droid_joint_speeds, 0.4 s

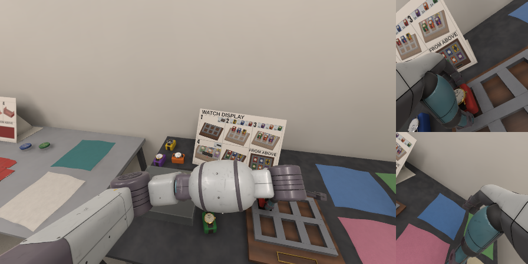R joints 13 146 -40 110 25 19 106, 538 -634 1178, 0 0 -100, 100 0 0, 119, tips 21 -13 152, 30 130 154, 6 130 155. L joints 76 11 -76 108 21 -100 80, 608 -187 917, 0 -1 -100, -100 1 0, 65, tips 21 -12 153, 30 -97 155, 6 -98 154. Torso joints 500. Base. Head 10 35. Camera 189 15 1485, 81 14 -57, 17 -98 0

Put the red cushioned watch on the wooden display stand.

[0.00, 0.00, 0.00, 0.00, 0.00, 0.00, 0.00, 0.00, 0.000, 0.000, 0.000, 0.000, 0.000, 0.000, 0.000, 0.000, 0.000, -0.05, 0.01, -0.03, -0.03, -0.05, 0.06, 0.00, 0.58, 0.000, 0.000, 0.000, 0.000, 0.000, 0.000, 0.000, 0.000, 0.000, 0.000, 0.000, 0.000, 0.000, 0.00, 0.00]
